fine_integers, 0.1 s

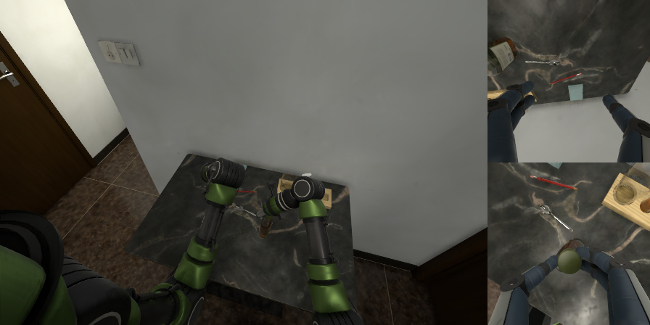R 540 44 171, 28 19 -94, 58 -82 0, 25, tips 0 -22 144, 12 19 146, -12 21 147. L 563 240 241, 37 1 -93, 20 97 10, 103, tips 0 61 145, 12 -59 147, -12 -59 147. Base. Camera 111 22 884, 66 19 -72, 27 -96 0
53951,4384,17081,-28563,-9131,-5027,2470,0,-2183,14434,1151,1896,14606,-1152,2099,14658,56308,23953,24062,3071,27448,790,10257,0,6054,14503,1151,-5905,14669,-1152,-5922,14668,0,0,0

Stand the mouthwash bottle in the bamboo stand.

55616,2542,19808,-29211,-7831,-4981,986,0,36,13486,1152,-1,13906,-1151,1,13859,56295,23956,24068,3071,27444,790,10331,0,6089,14483,1151,-5938,14663,-1151,-5957,14663,-1,14,0
